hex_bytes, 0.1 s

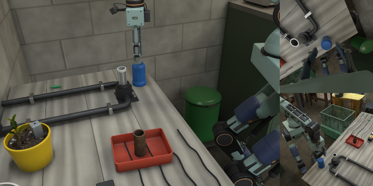R -25 369 913, 0 100 0, 5 0 100, 76. Base. Camera 497, -2 51 86, 100 5 0

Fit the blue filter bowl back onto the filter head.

80080480B800800800729800800800
